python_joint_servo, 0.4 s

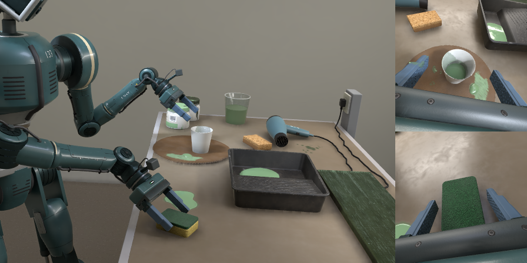R joints 72 6 -101 77 -164 59 90, 608 60 32, 81 15 -57, 18 -98 -1, 87. L joints -21 21 65 132 -130 81 -8, 294 554 145, 75 30 -59, 37 -93 0, 110. Torso joints 463. Camera 1249 -824 626, -53 79 -31, 82 57 6
right.servo_j([1.258, 0.109, -1.762, 1.337, -2.858, 1.033, 1.570])
right.gripper.move(0.087)
left.servo_j([-0.375, 0.368, 1.142, 2.298, -2.265, 1.407, -0.145])
left.gripper.move(0.110)
torso.move(0.463)

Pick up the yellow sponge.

right.servo_j([1.256, 0.106, -1.762, 1.330, -2.859, 1.029, 1.568])
right.gripper.move(0.065)
